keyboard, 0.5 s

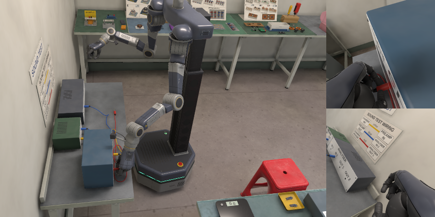R -409 1026 1786, -28 90 -33, -59 -43 -68, 13, tips 17 28 106, 17 67 108, 7 44 74, -10 40 66, -22 39 60. L -132 1173 945, -43 90 12, -20 -22 95, 1, tips 17 -36 106, 19 -58 108, 6 -45 63, -10 -44 55, -22 -42 51. Base. Camera 1198, 6 62 78, 100 -9 0

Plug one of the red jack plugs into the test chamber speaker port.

L> z2 thumb -3 20 11 index -4 -20 11 middle 0 0 -1 little 0 0 -1
